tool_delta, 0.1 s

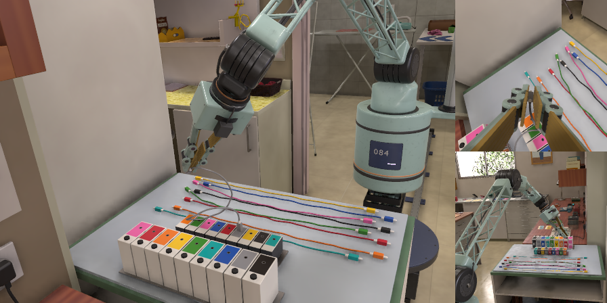R -125 398 922, -46 80 38, 87 33 37, 10. Base. Camera 597, -3 38 93, 100 7 0

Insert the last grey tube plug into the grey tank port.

R471501473493488514490 B500500500
